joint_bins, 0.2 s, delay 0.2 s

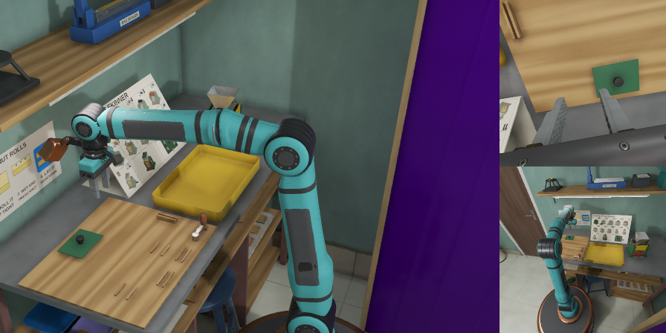R joints -79 5 90 -1 84 7, 184 641 173, 1 0 -100, -96 29 -1, 45. Base. Camera -1182 163 1146, 84 3 -54, 5 -100 2

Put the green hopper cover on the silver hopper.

125 133 134 129 118 132 104 128 128 128
